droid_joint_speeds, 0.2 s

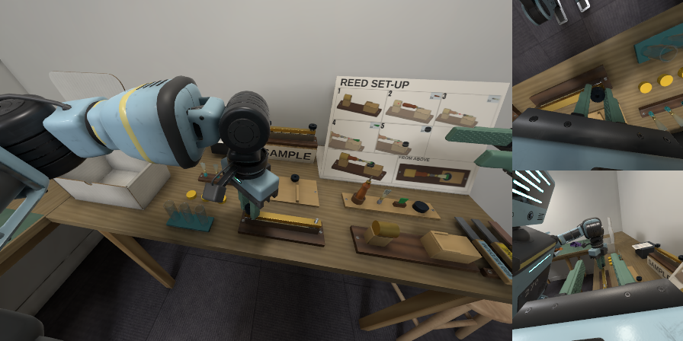R joints 98 74 -49 105 -12 63 -73, 478 -246 260, 1 100 0, 100 -1 1, 48. L joints 133 25 -88 108 98 -92 -135, 465 64 67, -1 0 -100, 61 79 -1, 23. Torso joints 260. Base. Camera 240 13 387, 74 12 -67, 16 -99 0

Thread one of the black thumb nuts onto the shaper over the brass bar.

[0.04, 0.01, 0.02, 0.01, 0.00, 0.00, 0.05, 0.56, 0.02, -0.01, 0.06, 0.02, 0.02, -0.07, -1.50, 0.99, -0.018, 0.000, 0.000, 0.00]
